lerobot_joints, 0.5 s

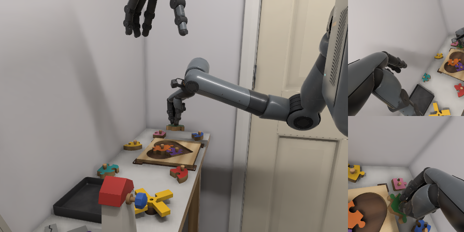R joints 10 29 -8 105 5 -84 51, 578 -356 93, 1 6 -100, 82 -57 -2, 2, tips 17 36 123, 24 55 125, 6 54 125, -14 42 57. L joints 103 63 -66 114 -94 81 -118, 450 -2 403, 0 0 -100, -96 26 0, 96, tips 17 13 122, 29 -106 123, 6 -107 125, -18 -107 121. Torso joints 681. Base. Camera 181 509 376, 41 -87 -27, -91 -42 1
{"right_j1.pos": 9.9, "right_j2.pos": 28.6, "right_j3.pos": -8.2, "right_j4.pos": 105.4, "right_j5.pos": 5.3, "right_j6.pos": -83.9, "right_j7.pos": 50.6, "right_grip.pos": 2, "right_thumb_x.pos": 17.4, "right_thumb_y.pos": 35.7, "right_thumb_z.pos": 123.5, "right_index_x.pos": 24.2, "right_index_y.pos": 54.6, "right_index_z.pos": 124.7, "right_middle_x.pos": 5.6, "right_middle_y.pos": 53.8, "right_middle_z.pos": 125.5, "right_ring_x.pos": -13.5, "right_ring_y.pos": 42.5, "right_ring_z.pos": 56.8, "left_j1.pos": 103.1, "left_j2.pos": 63.4, "left_j3.pos": -66.2, "left_j4.pos": 114.4, "left_j5.pos": -94.3, "left_j6.pos": 80.6, "left_j7.pos": -118.1, "left_grip.pos": 100, "left_thumb_x.pos": 16.8, "left_thumb_y.pos": 12.7, "left_thumb_z.pos": 121.9, "left_index_x.pos": 29.1, "left_index_y.pos": -106.0, "left_index_z.pos": 123.5, "left_middle_x.pos": 5.6, "left_middle_y.pos": -106.9, "left_middle_z.pos": 124.6, "left_ring_x.pos": -18.0, "left_ring_y.pos": -107.0, "left_ring_z.pos": 121.0, "t1.pos": 681.4, "forward.pos": 0.0, "left.pos": 0.0, "turn_left.pos": 0.0}

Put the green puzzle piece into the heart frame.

{"right_j1.pos": 4.9, "right_j2.pos": 39.8, "right_j3.pos": -4.6, "right_j4.pos": 109.7, "right_j5.pos": 44.4, "right_j6.pos": -66.3, "right_j7.pos": 4.9, "right_grip.pos": 0, "right_thumb_x.pos": 17.4, "right_thumb_y.pos": 44.7, "right_thumb_z.pos": 120.5, "right_index_x.pos": 24.2, "right_index_y.pos": 49.6, "right_index_z.pos": 123.0, "right_middle_x.pos": 5.6, "right_middle_y.pos": 48.2, "right_middle_z.pos": 123.0, "right_ring_x.pos": -13.5, "right_ring_y.pos": 43.3, "right_ring_z.pos": 56.0, "left_j1.pos": 103.1, "left_j2.pos": 63.3, "left_j3.pos": -66.2, "left_j4.pos": 114.3, "left_j5.pos": -94.3, "left_j6.pos": 80.6, "left_j7.pos": -118.1, "left_grip.pos": 100, "left_thumb_x.pos": 16.8, "left_thumb_y.pos": 12.6, "left_thumb_z.pos": 122.0, "left_index_x.pos": 29.1, "left_index_y.pos": -106.0, "left_index_z.pos": 123.5, "left_middle_x.pos": 5.6, "left_middle_y.pos": -106.9, "left_middle_z.pos": 124.6, "left_ring_x.pos": -18.0, "left_ring_y.pos": -107.0, "left_ring_z.pos": 121.0, "t1.pos": 681.4, "forward.pos": 0.0, "left.pos": 0.0, "turn_left.pos": 0.0}
